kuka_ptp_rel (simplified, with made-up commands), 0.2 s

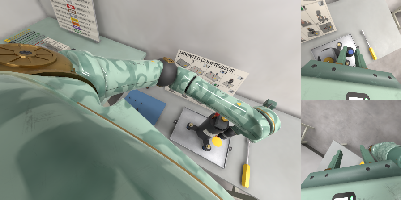R joints 42 79 -51 107 111 -125 8, 327 -515 320, -19 -31 -93, -87 50 1, 55. L joints 63 0 -88 87 59 -94 -82, 453 -114 273, 50 -18 -84, -35 -94 0, 25. Torso joints 487. Base. Head 44 59. Camera 75 47 749, 37 36 -86, 69 -72 0

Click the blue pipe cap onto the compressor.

L: PTP_REL {A1 1.83, A2 0.08, A3 1.57, A4 1.95, A5 3.27, A6 -3.37, A7 1.10}
L: GRIP(64.9)
